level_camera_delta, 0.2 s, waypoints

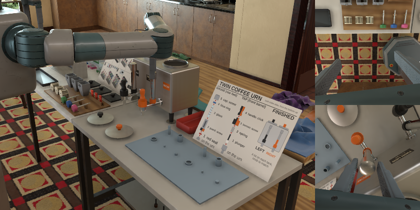R -19 533 1559, 0 100 0, 9 0 100, 47. L -650 359 1811, 0 100 0, 71 0 -71, 128. Base. Camera 790, 0 41 91, 100 -1 0

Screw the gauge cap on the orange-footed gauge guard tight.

R499499500500500500500 L500500500500500500500 B500500500
